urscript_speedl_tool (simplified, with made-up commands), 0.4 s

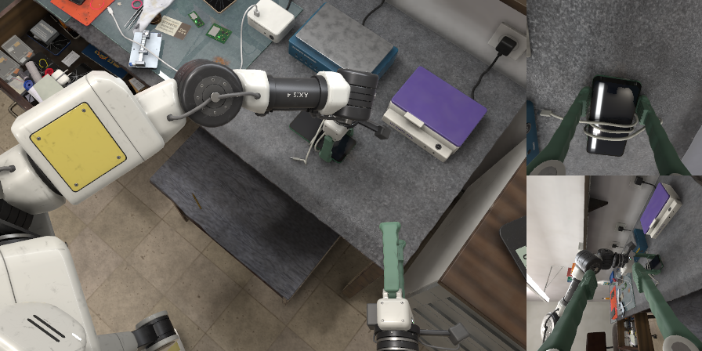R 208 844 186, 9 19 98, 32 93 -21, 60. L 159 1121 493, 0 100 0, -64 0 -77, 75. Camera 1416, -2 94 34, 100 2 0

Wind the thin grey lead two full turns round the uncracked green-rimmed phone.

right: speedl(in_tool([0.000, 0.000, 0.000, 0.00, 0.00, 0.00]), a=5)
right: rq_move(132)
left: speedl(in_tool([0.000, 0.000, 0.000, 0.00, -0.01, 0.00]), a=5)
left: rq_move(68)
